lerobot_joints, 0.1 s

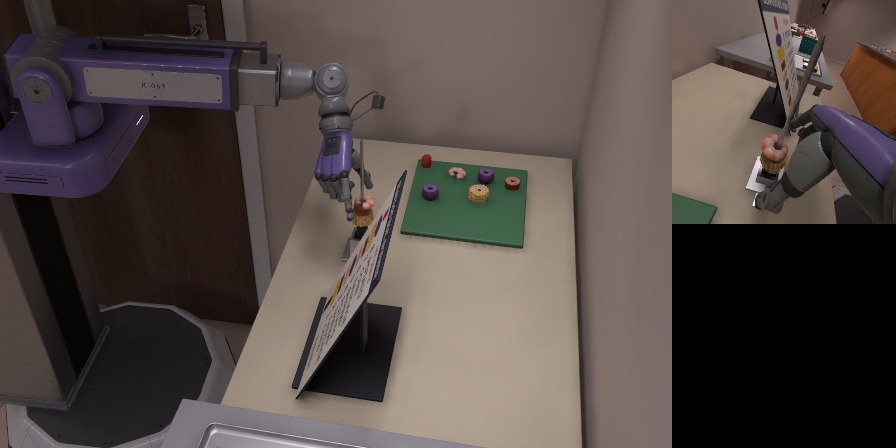R joints -7 86 54 -43 -81 122, 647 -58 128, 38 -8 -92, -19 -98 0, 65, tips 15 -10 122, 16 103 118, 6 36 87, -9 32 78, -18 32 70. Torso joints 628. Base. Camera 804 -1246 1030, -13 77 -63, 99 15 -3
{"j1.pos": -7.5, "j2.pos": 85.6, "j3.pos": 54.1, "j4.pos": -42.8, "j5.pos": -81.0, "j6.pos": 121.6, "grip.pos": 70, "thumb_x.pos": 14.9, "thumb_y.pos": -10.1, "thumb_z.pos": 122.0, "index_x.pos": 15.6, "index_y.pos": 103.0, "index_z.pos": 118.4, "middle_x.pos": 5.8, "middle_y.pos": 36.3, "middle_z.pos": 86.7, "ring_x.pos": -8.7, "ring_y.pos": 31.5, "ring_z.pos": 78.4, "little_x.pos": -18.4, "little_y.pos": 32.0, "little_z.pos": 70.5, "t1.pos": 628.3, "forward.pos": 0.0, "left.pos": 0.0, "turn_left.pos": 0.0}

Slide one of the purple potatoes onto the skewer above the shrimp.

{"j1.pos": -9.3, "j2.pos": 87.7, "j3.pos": 34.5, "j4.pos": -42.7, "j5.pos": -83.4, "j6.pos": 120.9, "grip.pos": 61, "thumb_x.pos": 14.9, "thumb_y.pos": -3.4, "thumb_z.pos": 122.0, "index_x.pos": 15.6, "index_y.pos": 97.5, "index_z.pos": 120.4, "middle_x.pos": 6.3, "middle_y.pos": 36.0, "middle_z.pos": 86.5, "ring_x.pos": -9.0, "ring_y.pos": 31.5, "ring_z.pos": 77.0, "little_x.pos": -17.9, "little_y.pos": 32.2, "little_z.pos": 70.6, "t1.pos": 628.3, "forward.pos": -0.2, "left.pos": -0.1, "turn_left.pos": 0.0}
